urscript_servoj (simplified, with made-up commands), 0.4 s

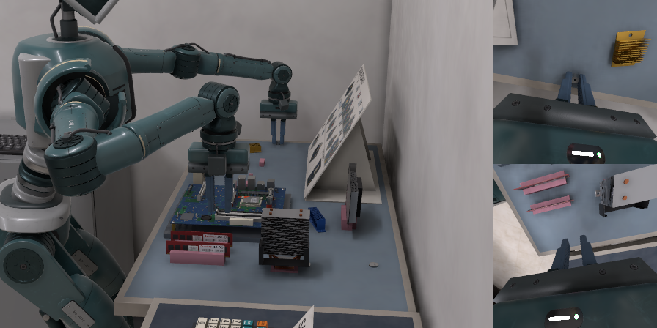R joints 131 96 -120 128 -86 101 139, 303 -395 155, 0 0 -100, 96 -27 0, 21. L joints 82 32 -98 25 98 -79 -113, 611 427 16, -1 0 -100, -96 29 1, 13. Torso joints 344. Base. Camera 101 -1721 708, 18 93 -33, 98 -19 0
right: servoj([2.2935, 1.6724, -2.0908, 2.2254, -1.5026, 1.7675, 2.4239])
right: rq_move(207)
left: servoj([1.4341, 0.5503, -1.7031, 0.4441, 1.7052, -1.3849, -1.9780])
left: rq_move(225)
set_torso([0.344])
set_base([0.000, 0.000, 0.0000])

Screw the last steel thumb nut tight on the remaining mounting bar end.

right: servoj([2.2937, 1.6738, -2.0904, 2.2264, -1.5029, 1.7681, 2.4237])
left: servoj([1.4517, 0.5669, -1.7019, 0.4762, 1.6986, -1.3988, -1.9621])
left: rq_move(255)
